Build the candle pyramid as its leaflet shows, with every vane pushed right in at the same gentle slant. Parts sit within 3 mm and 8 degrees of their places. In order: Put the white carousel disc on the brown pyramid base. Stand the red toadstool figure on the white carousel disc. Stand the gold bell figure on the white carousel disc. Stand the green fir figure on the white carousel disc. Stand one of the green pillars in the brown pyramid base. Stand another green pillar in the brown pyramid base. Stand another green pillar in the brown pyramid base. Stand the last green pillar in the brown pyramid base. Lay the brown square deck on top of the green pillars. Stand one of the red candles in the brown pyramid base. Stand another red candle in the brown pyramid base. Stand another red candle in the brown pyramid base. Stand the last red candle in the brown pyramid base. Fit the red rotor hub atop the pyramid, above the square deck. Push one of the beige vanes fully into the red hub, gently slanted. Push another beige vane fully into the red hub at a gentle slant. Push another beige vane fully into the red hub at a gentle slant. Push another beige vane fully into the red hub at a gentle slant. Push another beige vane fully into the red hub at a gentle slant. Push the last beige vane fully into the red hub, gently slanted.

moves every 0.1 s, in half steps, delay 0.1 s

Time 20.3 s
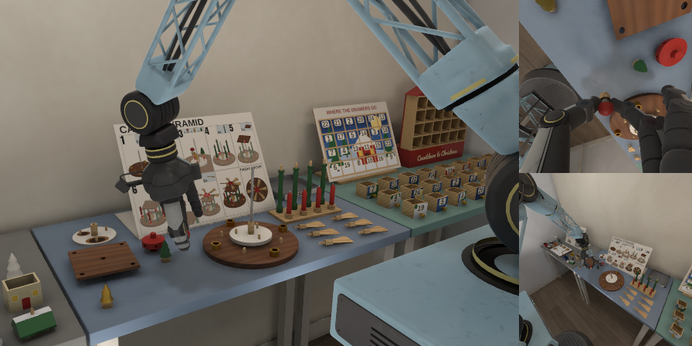C517 R465605483519598508489494599011t500481675i530601674m500515677r470605672e511453425

R566484601i500497501
R565488599r500499500
R562490594i500497501r500496502
R558494587i500497501r500495502
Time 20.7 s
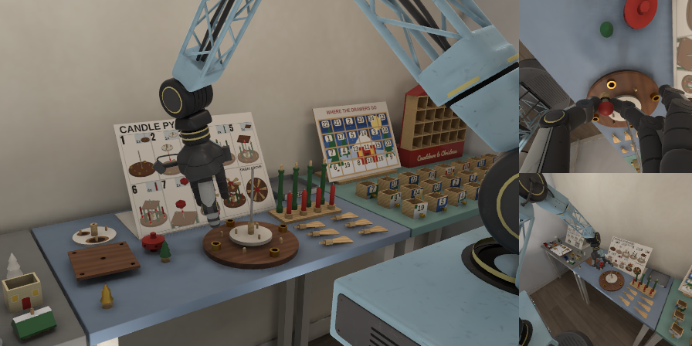C517 R479602504519598508488494599010t500481675i530598675m500515677r470603673e518452436

R552508576500498500500
R543522565i500498501r500496502
R525536539r500496502
R507540512
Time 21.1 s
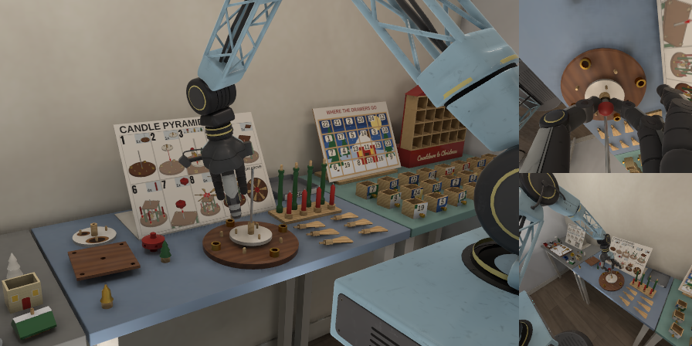C517 R489604520519598508487495599010t500481675i530595676m500515677r470598675e522455446

R499528498
hold
hold
hold
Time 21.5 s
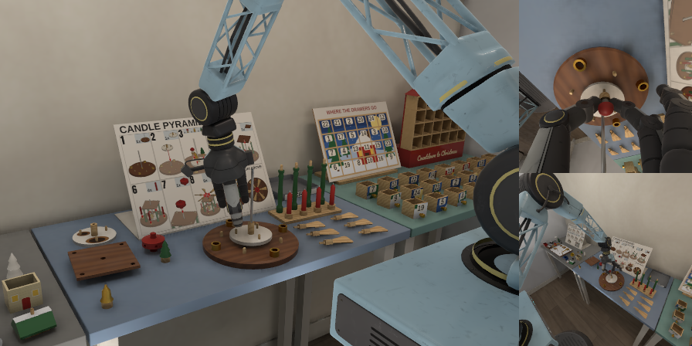C517 R489609520519598508487495599010t500481675i530595676m500515677r470595676e520458449

R499508498504500500500
R499514498506502499500
R501518497
R500516500
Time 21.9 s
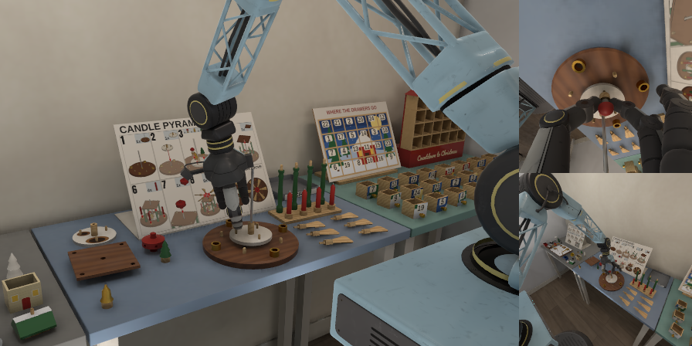C517 R489611520520598510488492599010t500481675i530595676m500515677r470595676e519459447

hold
hold
hold
R500500500
R500502500
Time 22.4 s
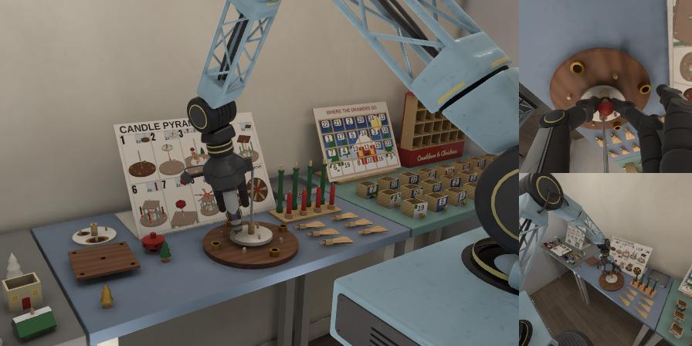C517 R489613520520597510488492599010t500481675i530595676m500515677r470595676e517460448

R502510499
R502514499501500502500
R502512499
hold
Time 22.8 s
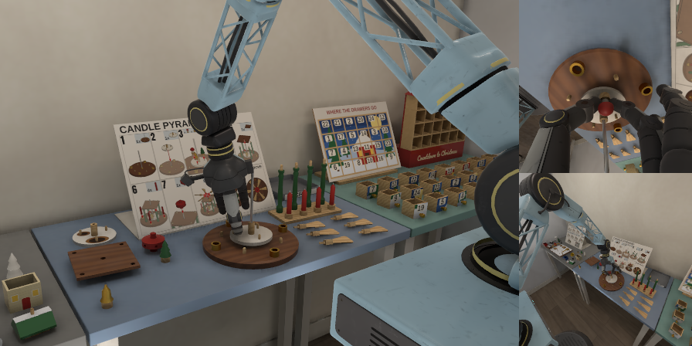C517 R489615520519598511488491599010t500481675i530595676m500515677r470595676e517461448

hold
Rt500508497m500489496
Rt500504499m500495499
Rt500499500m500500501
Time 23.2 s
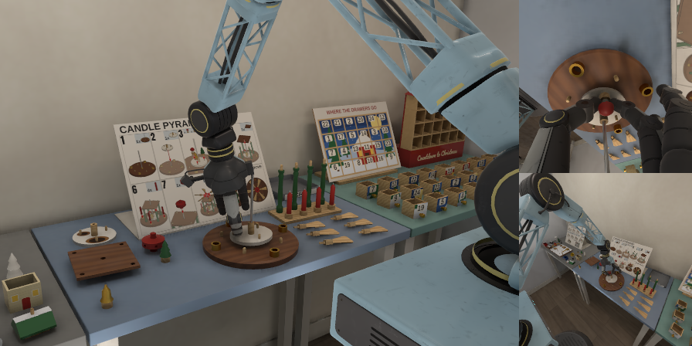C517 R489615519519598511488491599010t500481675i530595676m500515677r470595676e517461448

Rm500501500
Rt500499500
Rt500499500m500501499
Rt500498500m500502500
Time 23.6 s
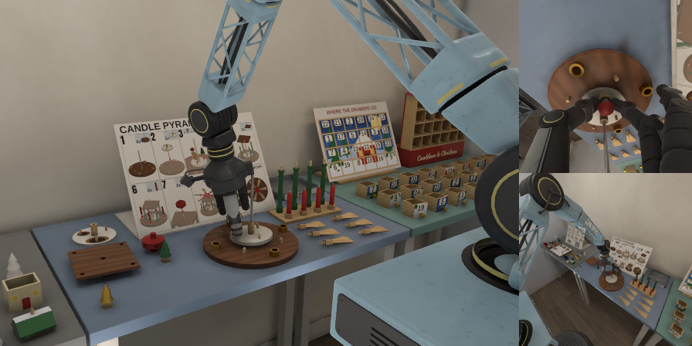C517 R489615519519598511488491599014t500479675i530595676m500517677r470595676e517461448

Rt500493500i500507497m500507500r500507497
Rt500488500i500517491m500512500r500517491
Rt500491501i500522486m500510501r500518489
Rt500495501i500520486m500505501r500515490
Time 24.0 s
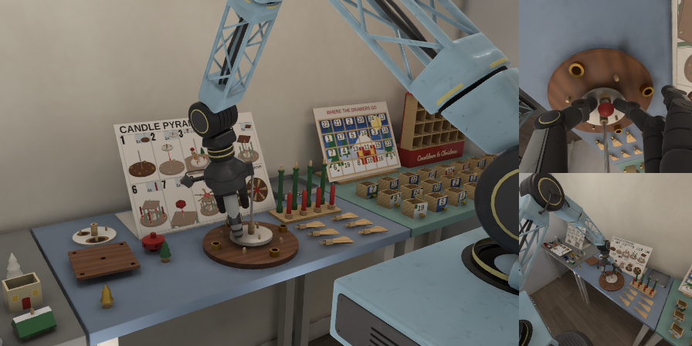C517 R490615519519598511488491599030t500472675i530606671m500525677r470606671e517461448

Ri500514490r500512491
R500498500i500508493r500511491
R496478498i500504497
R490454494500498500500i500502498r500505496
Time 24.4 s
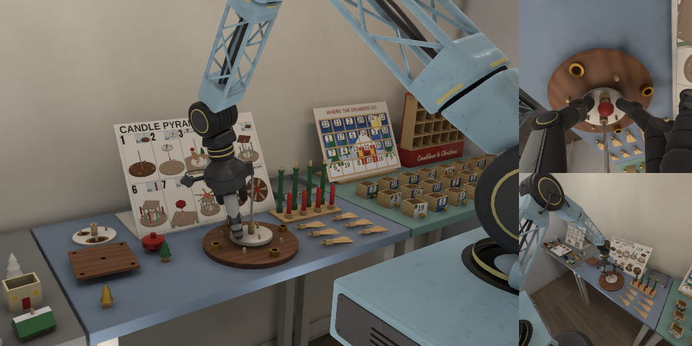C517 R489613519519598511488491599036t500469676i530623658m500528678r470622659e517460448

R471442475500494500500
R453446451500486500500
R434466427499478498500i500502498
R428486412499474498500i500503497
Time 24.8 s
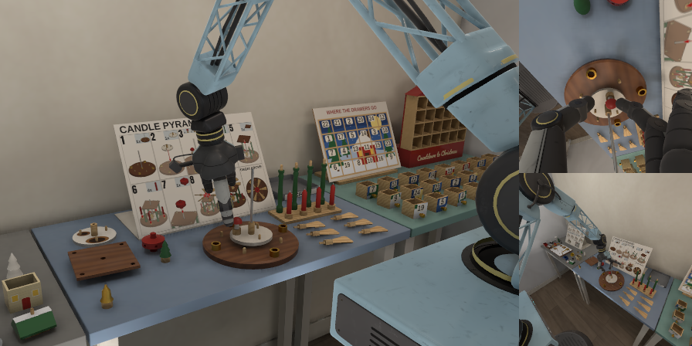C517 R480603510517598513478491597036t500469676i530620661m500528678r470625657e519453439

R422504407499472498500i500503497
R421506405497470499500e479498461
R421508405497470499500i500503497e479500464
R422510407500470500500i500506495e475502461
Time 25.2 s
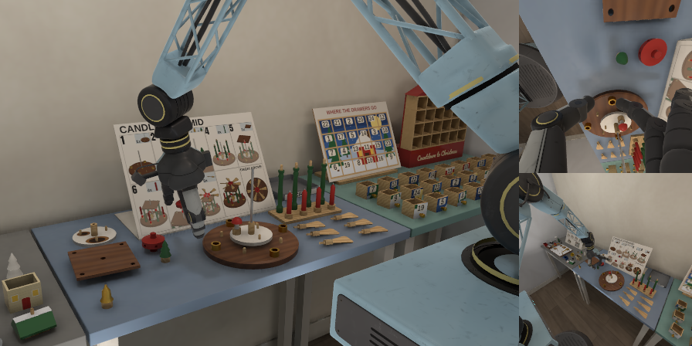C517 R463604490515598515458492590036t500469676i530618663m500528678r470625657e514453430

R420512403500470500500
R422512402497470499500i500505496
R424510406497470499500i500503497
R425510407498470501500
